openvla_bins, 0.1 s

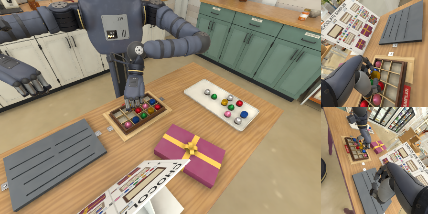R -386 -41 482, -4 69 72, 98 16 -10, 0, tips 17 35 107, 18 58 108, 7 43 74, -10 40 66, -21 39 60. L -120 -2 640, -4 69 72, 7 -72 69, 13, tips 18 -27 106, 17 -66 108, 6 -44 66, -10 -41 60, -22 -41 54. Base. Camera 515, 4 -69 -72

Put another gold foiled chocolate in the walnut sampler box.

128 128 128 128 128 128 3 128 128 128 128 128 128 128 128 128 128 128 128 128 128 128 126 131 129 128 128 128 25 128 128 128 128 128 128 128 128 128 128 128 128 128 128 128 128 128 128
